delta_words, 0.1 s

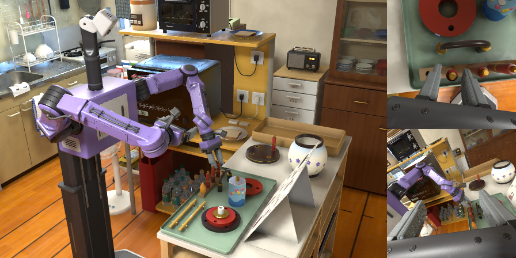R -55 563 1282, 37 15 92, 88 24 -40, 94. L 92 916 1638, 31 91 -29, -70 0 -72, 37. Base. Camera 1000, -1 41 91, 100 2 0

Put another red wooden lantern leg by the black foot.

R right 0 L right 3 down 8 near 3 tipaway 0 B500500500
